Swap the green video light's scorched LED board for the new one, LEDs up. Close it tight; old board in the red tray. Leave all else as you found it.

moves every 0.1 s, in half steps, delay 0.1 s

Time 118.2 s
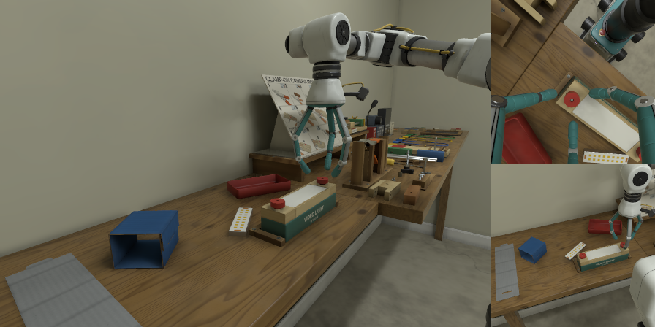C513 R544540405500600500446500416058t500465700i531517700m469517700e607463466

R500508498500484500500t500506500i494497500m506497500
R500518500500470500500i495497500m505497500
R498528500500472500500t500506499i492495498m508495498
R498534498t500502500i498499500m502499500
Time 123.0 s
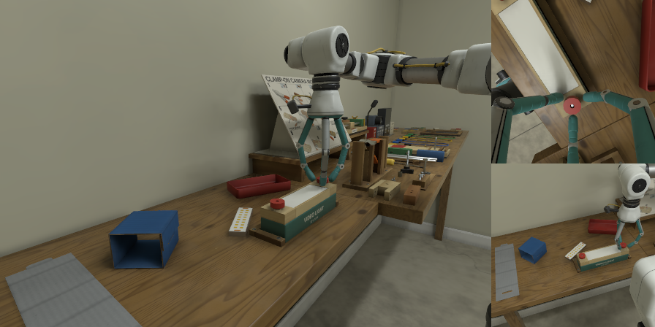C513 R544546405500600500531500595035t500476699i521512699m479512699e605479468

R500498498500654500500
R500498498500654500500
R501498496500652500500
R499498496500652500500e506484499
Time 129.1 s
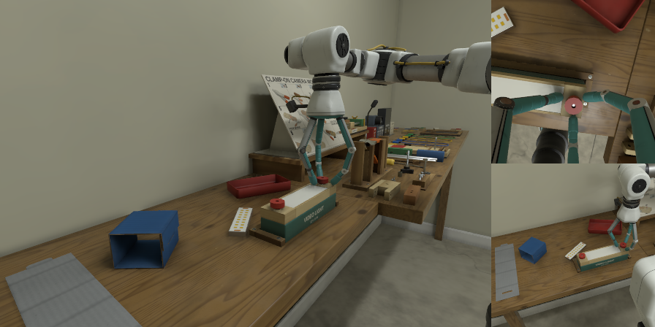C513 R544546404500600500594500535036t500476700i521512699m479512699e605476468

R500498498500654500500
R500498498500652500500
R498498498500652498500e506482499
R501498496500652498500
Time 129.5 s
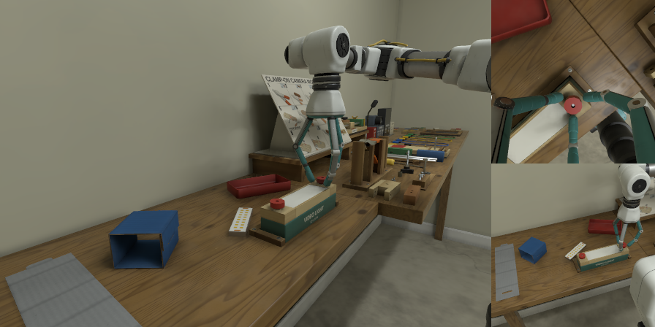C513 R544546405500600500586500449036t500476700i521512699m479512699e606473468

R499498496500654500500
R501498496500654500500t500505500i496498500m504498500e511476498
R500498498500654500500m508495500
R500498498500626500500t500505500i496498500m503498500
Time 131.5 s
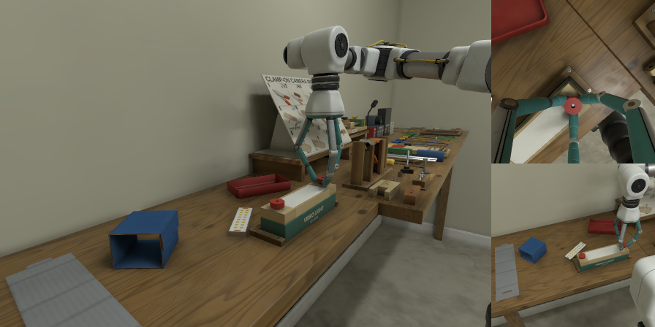C513 R544546405500600500594500467021t500483699i515509699m486509699e605473468

R501496496500346500500
R498496498500348500500e505518505
R499496496500348502500i479486491m521485490
R499496496500346502500t500515495i483488493m518487492
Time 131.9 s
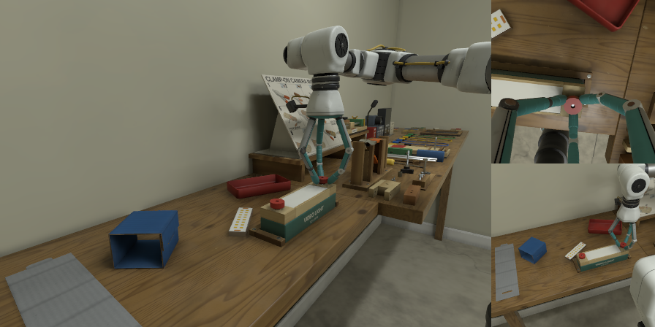C513 R544546405500600500585500552021t500483699i515509699m486509699e604477468

R501496496500346500500t500512497i487490495m515489494e506514503
R501496496500346500500t500513495i484488493m517488492
R499496496500346500500t500516495i482487492m519486491
R499496496500346500500t500514495i484488493m517488492
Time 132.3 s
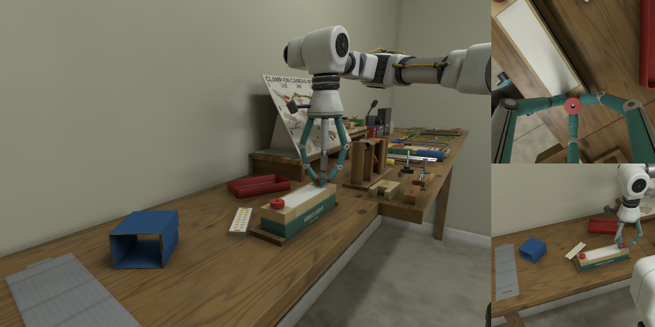C513 R544546405500600500513500599021t500483699i515509699m486509699e604479468

R499496496500346500500t500515495i482487492m520486491e504516503
R501496496500348500500t500514495i485488493m517487492
R501496496500348500500t500516495i483487492m520486491
R501496496500346500500t500513496i486489494m516489493
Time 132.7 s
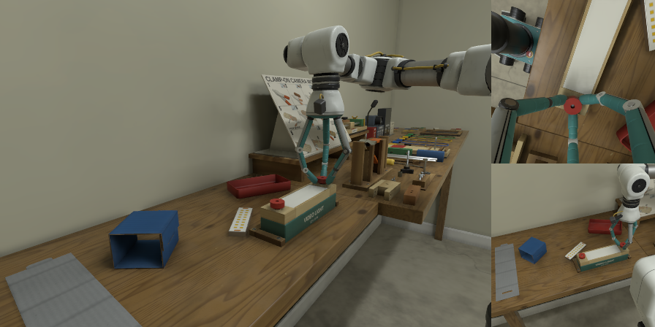C513 R544546405500600500431500573021t500483699i514509699m485508699e604481468

R501496496500346500500t500504499i495496498m506496498e506516503
R501496496500354500500t500499500i501500500m499500500
R501496496500396500500t500499500i501501500m499501500
R501496496500452500500t500498500i502501500m499501500
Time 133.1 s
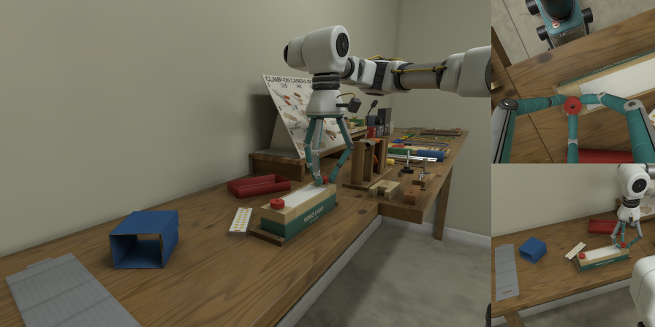C513 R544545404500600500400500495024t500481699i515510699m484509699e603484468

R500498498500530500500t500498500m499501500
R500498498500592498500t500497500i503501500m497502500e508490502
R500500498500632498500
R498498498500648500500i503501500
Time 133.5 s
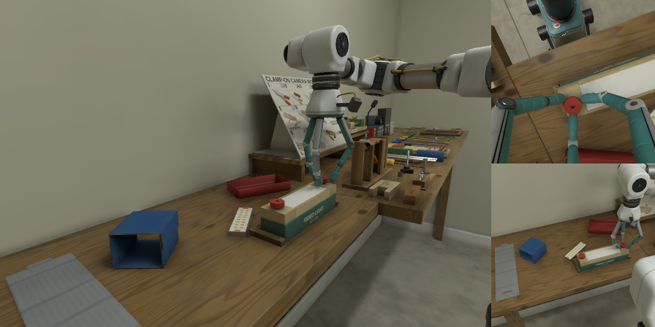C513 R544545405500600500401500513030t500478699i518511699m481511699e603484468

R501498496502652500500t500499500i502501500m499501500e508486502
R500498498502652500500t500498500m499501500
R501498496500652500500
R501498496500652500500i501500500e510486502
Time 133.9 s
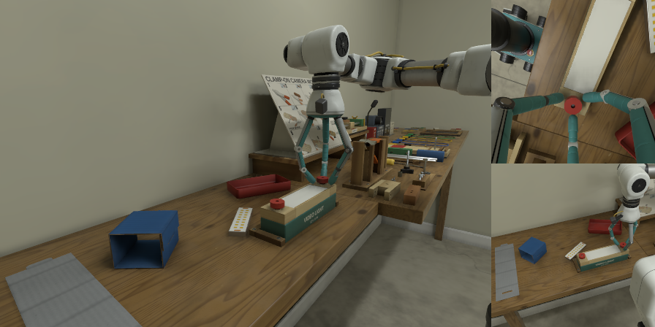C513 R544545405500600500437500578034t500477699i520512699m480512699e604482468

R500498498500654500500
R500498498500654500500
R499498496500654500500e512484502
R500498498500654500500
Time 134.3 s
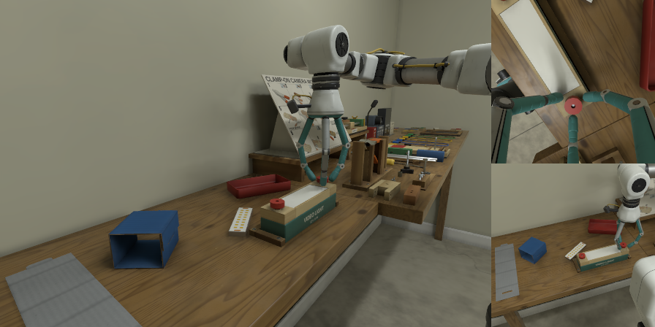C513 R544545405500600500521500598036t500476699i521512699m479512699e604479468

R500498498502652500500
R501498496500652500500
R499498496500652500500e508482500
R499498496500654500500
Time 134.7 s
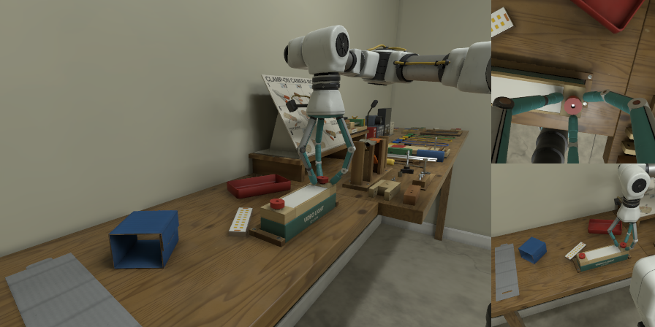C513 R544545405500600500594500535036t500476699i521512699m479512699e605476468

R500496498500654500500
R501498496500654500500
R500498498500654500500e509478498
R500498498500654498500
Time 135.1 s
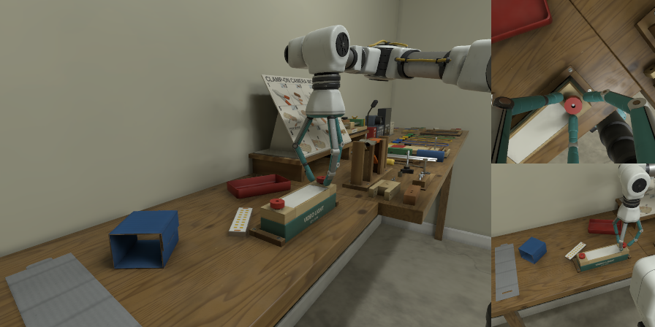C513 R544545405500600500586500449036t500476699i521512699m479512699e606473468

R499498496500652498500
R499498496500652498500t500502500i498499500m502499500
R500498498500652500500t500507500i496498500m504498500e509478498
R500498498500646500500t500504500
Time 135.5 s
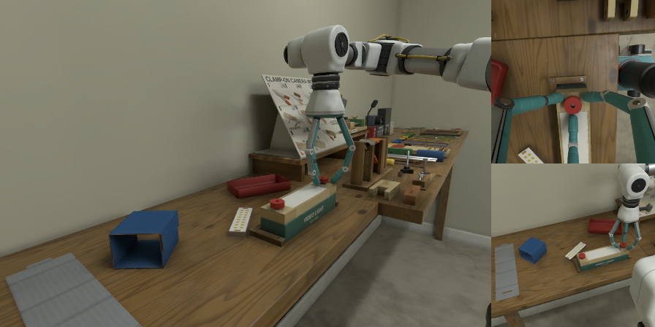C513 R544545404500600500526500403035t500476699i521512699m480512699e606469467

R500498498500604500500t500504500i496498500m504498500
R501498496500556500500t500504500i496498500m504498500
Rt500499500i500500501m500499500
Rt500505498i493496497m507495497
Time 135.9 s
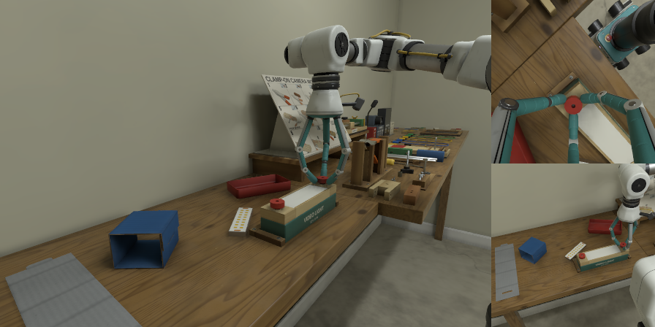C513 R544545405500600500461500408025t500481699i517509699m484510700e606466467

Rt500512496i485492494m514491494
Rt500514495i484491493m516491493
R501498496500474500500t500513496m515491495
R501496496500428500500m515491494
R501496496500384500500t500513496i485491494m516491494
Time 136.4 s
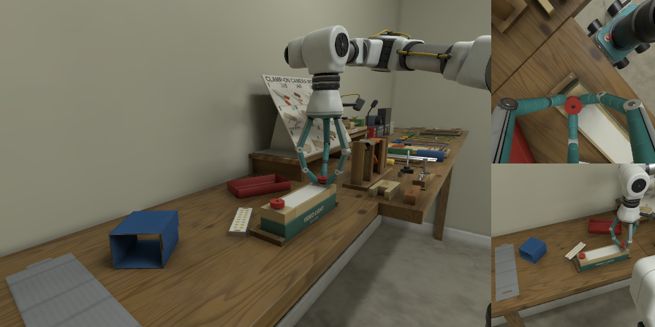C513 R544545405500600500462500407022t500482698i515509699m485508698e606466467

R499496496500358500500t500512496i487490495m516494494e499522504
R499496496502350500500t500514496i485488494m519493494
R499496496502348500500t500513496i486489494m518494494
R501496496500346500500t500515495i483487493m519492493
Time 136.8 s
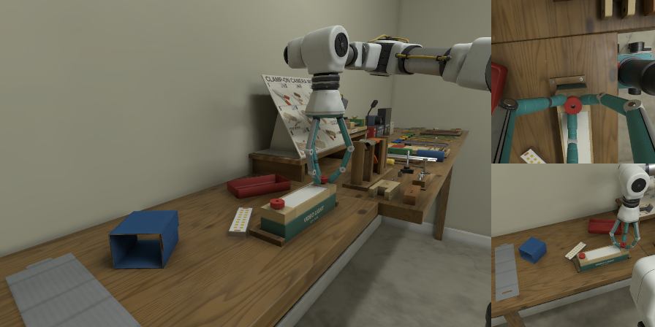C513 R544545405500600500533500406021t500482698i515509699m485507699e606470467

R500496498500346500500i481487492m520491492e503524505
R500496498500346500500t500517494i479486491m522490491
R500496498500346500500e505518505
R501496496500346500500
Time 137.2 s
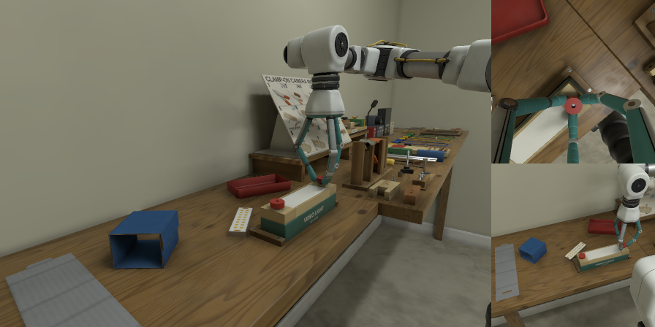C513 R544545404500600500594500467021t500483698i515509699m486508699e605474468

R500496498500348500500i479485491
R500496498500348500500e505520505
R500496498500346500500
R501496496500346502500t500511497i487489495m516494495e507514503
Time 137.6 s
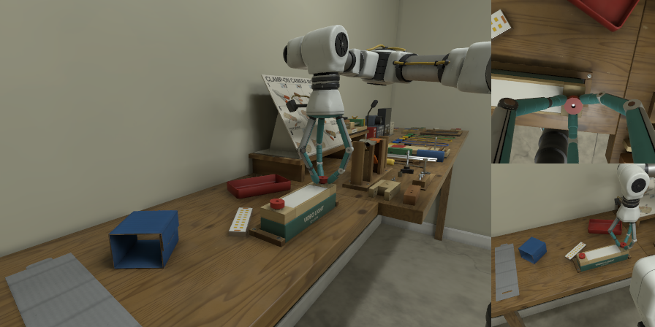C513 R544545404501600500585499552021t500483698i515509699m486508699e604477468

R501496496500346500500t500513496i484488493m518493493
R499496496500348500500t500515495i481486492m520491492
R499496496500346500500
R499496496498346500500e506516503
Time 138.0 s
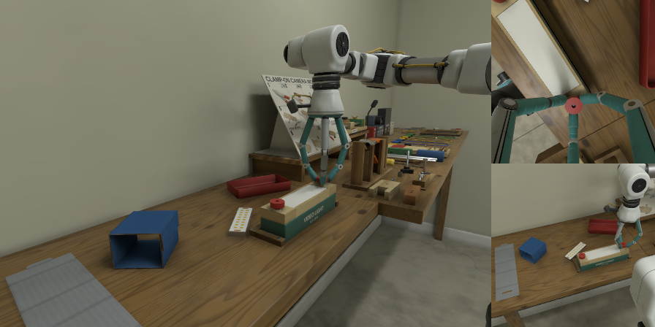C513 R544545405500600500513500599021t500483698i515509699m486509699e604479468

R499496496500346500500t500516495i479484491m523489491
R499496496500348500500
R499496496500346500500
R499496496498346500500t500508498i489492496m512495496e506516503
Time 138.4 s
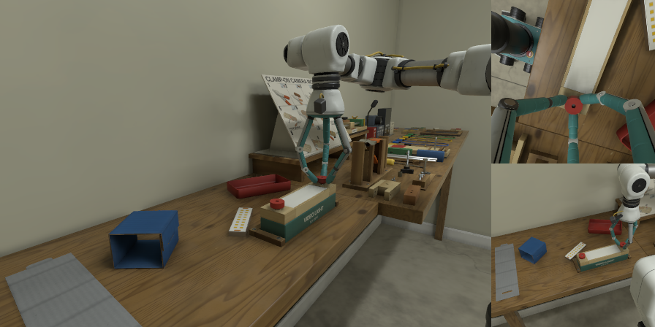C513 R544545405500600500431500573021t500483698i515509699m486509699e603482468

R499496496500346500500t500500499i501500500m501500500
R501496494500374500500t500499500m499501500
R501496494500420500500t500499500i502501500m499501500
R501498496500490500500t500499500i502501500m500502500
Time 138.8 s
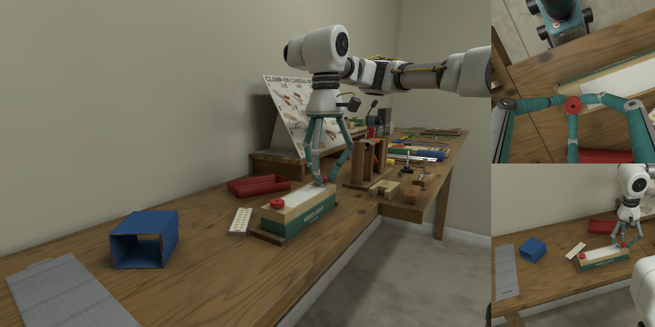C513 R544545405500600500400500495024t500481698i516510699m483509699e603484468

R499498496500562500500t500498500i503501500m500502499e508494502
R499498496500616500500i502501500m500503499
R499498496500642500500
R500498498500650500500t500499500i502501500m498501500e512486502
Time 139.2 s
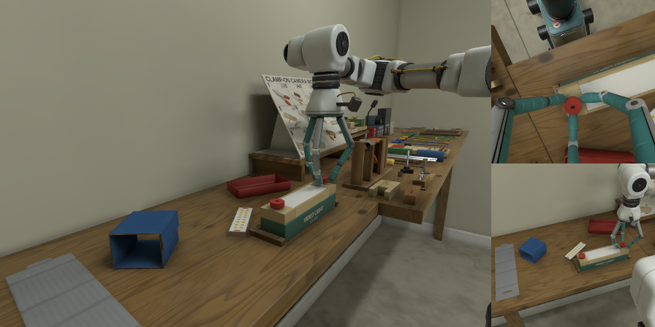C513 R544545404500600500400500502028t500480698i518510699m482510699e603484468

R500498498500652500500t500498501
R500498498500654500500t500498501m498500501
R501498496500654500500t500498501
R500498498500654500500e512484502
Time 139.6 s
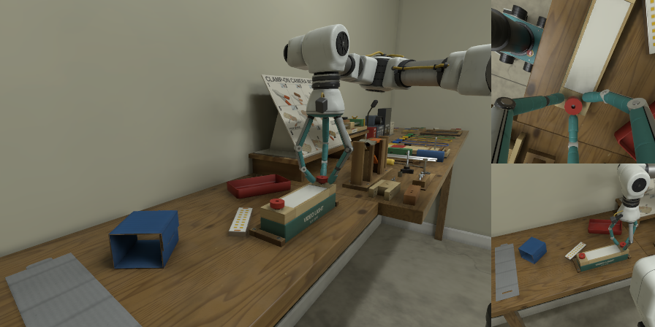C513 R543545404500600500437500578033t500478699i520512699m481512699e604481468

R500498498500654500500t500499500m499500500
R500498498500654500500t500499500
R501498496500652500500
R501498496500652500500e508484500
